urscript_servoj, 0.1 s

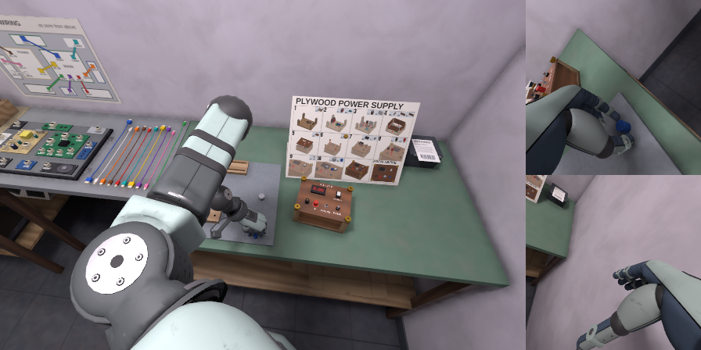R joints 166 -1 -85 100 -79 -37 -11, 332 -453 550, 0 0 -100, 100 0 0, 81, tips 13 -10 103, 18 89 104, 3 90 105, -11 90 102. L joints 93 26 -26 105 -62 10 -93, 336 300 22, -1 0 -100, -59 81 0, 14, tips 12 -20 104, 12 -58 105, 6 -37 62, -9 -34 55. Torso joints 838. Base. Head 43 52. Camera 108 52 764, 45 42 -79, 69 -73 0
servoj([2.8896, -0.0224, -1.4882, 1.7445, -1.3731, -0.6491, -0.1878]) # right
rq_move(0) # right
set_thumb([0.013, -0.010, 0.103]) # right
set_index([0.018, 0.089, 0.104]) # right
set_middle([0.003, 0.090, 0.105]) # right
set_ring([-0.011, 0.090, 0.102]) # right
servoj([1.6270, 0.4555, -0.4533, 1.8239, -1.0901, 0.1768, -1.6190]) # left
rq_move(209) # left
set_thumb([0.012, -0.020, 0.104]) # left
set_index([0.012, -0.058, 0.105]) # left
set_middle([0.006, -0.037, 0.062]) # left
set_ring([-0.009, -0.034, 0.055]) # left
set_torso([0.838])
set_base([0.000, 0.000, 0.0000])
set_head([0.7566, 0.9063])

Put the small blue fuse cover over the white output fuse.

servoj([1.6211, 0.4577, -0.4502, 1.8196, -1.0898, 0.1786, -1.6203]) # left
rq_move(210) # left
set_thumb([0.012, -0.021, 0.104]) # left
set_index([0.012, -0.057, 0.105]) # left
set_middle([0.006, -0.036, 0.061]) # left
set_ring([-0.009, -0.034, 0.056]) # left
set_base([0.000, 0.000, -0.0002])
